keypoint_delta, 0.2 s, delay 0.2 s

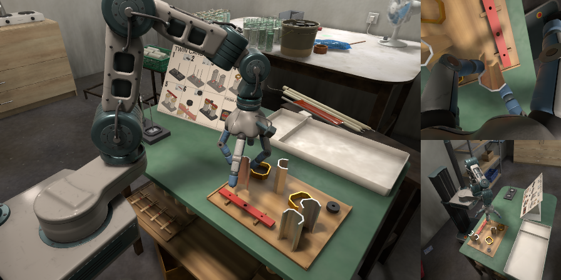R 91 477 611, -3 99 -10, -95 0 32, 40, tips 0 -29 157, 108 0 150, 0 31 157, -109 0 149. Base. Camera 602, 0 55 83, 100 0 0

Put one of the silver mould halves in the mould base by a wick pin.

R500487500486499505514499496t500514494i490500505m500476489r510500505 B500500500
